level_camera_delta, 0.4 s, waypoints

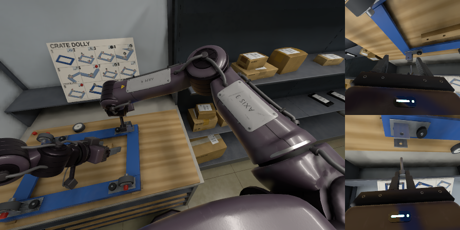R -257 472 472, -27 71 66, -93 0 -37, 16. L -257 472 256, 21 78 59, -95 3 30, 76. Base. Camera 642, 0 74 68, 100 0 0

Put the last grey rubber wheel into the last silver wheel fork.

R500499500500500500484 L501500499500500500500 B510547423
